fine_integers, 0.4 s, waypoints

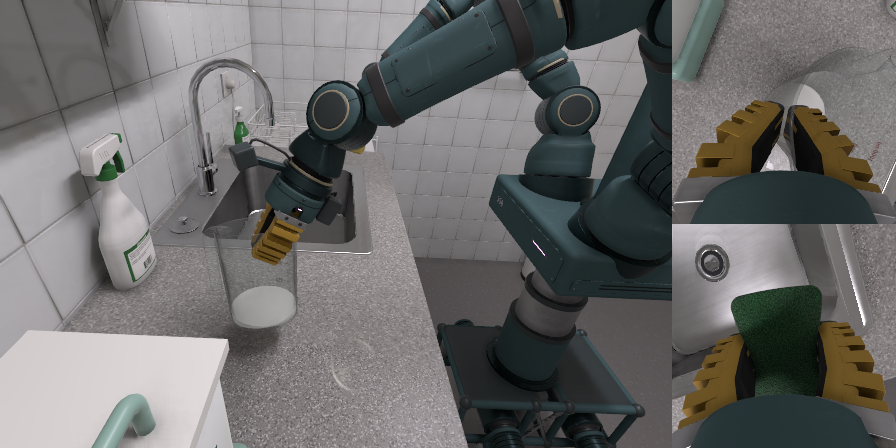R 577 -347 1038, 33 -7 -94, -22 -98 0, 48. L 702 321 1101, 49 18 -85, 26 -96 -6, 1. Camera 613 709 1376, -1 -86 -52, -100 -2 4
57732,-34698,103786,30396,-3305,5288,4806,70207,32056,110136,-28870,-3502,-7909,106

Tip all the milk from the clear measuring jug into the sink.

57729,-34728,103785,30400,-3304,5287,4481,71744,24450,111237,-28559,879,-8227,0
